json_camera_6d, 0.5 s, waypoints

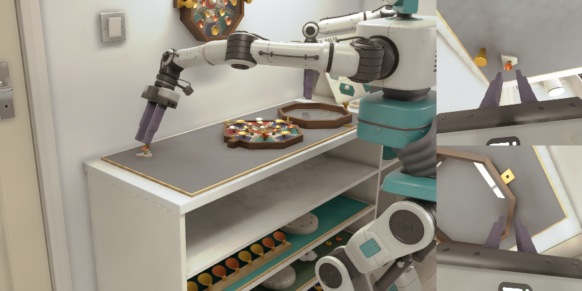R 359 -203 2070, 1 95 32, -6 -32 95, 27. L -229 -21 1574, -37 93 -3, 65 23 -72, 32. Base. Camera 550, -1 -95 -32
{"right": {"position": [0.359, -0.203, 2.070], "rotation": [-0.998, 0.024, -0.055, -0.060, -0.320, 0.945], "gripper": 0.027}, "left": {"position": [-0.229, -0.021, 1.574], "rotation": [0.662, 0.289, 0.692, 0.653, 0.232, -0.721], "gripper": 0.032}, "base": [0.000, 0.000, 0.000]}

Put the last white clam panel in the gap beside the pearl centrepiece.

{"right": {"position": [0.359, -0.203, 2.070], "rotation": [-0.998, 0.024, -0.055, -0.060, -0.320, 0.945], "gripper": 0.027}, "left": {"position": [-0.228, 0.001, 1.580], "rotation": [0.669, 0.291, 0.684, 0.639, 0.244, -0.729], "gripper": 0.032}, "base": [0.000, 0.000, 0.000]}
